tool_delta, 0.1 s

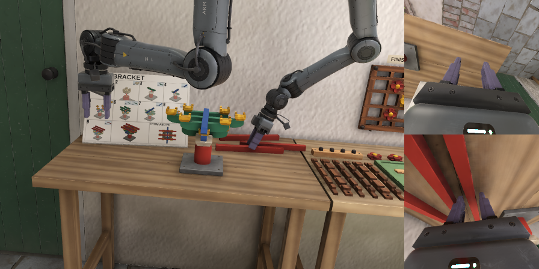R 236 475 1337, -37 93 -2, 4 0 -100, 35. L -297 296 1019, -1 100 0, -100 -1 -5, 49. Base. Camera 508, 2 32 95, 100 -7 0

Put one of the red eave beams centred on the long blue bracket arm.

R499500509500500500500 L500500500500500500500 B500500500
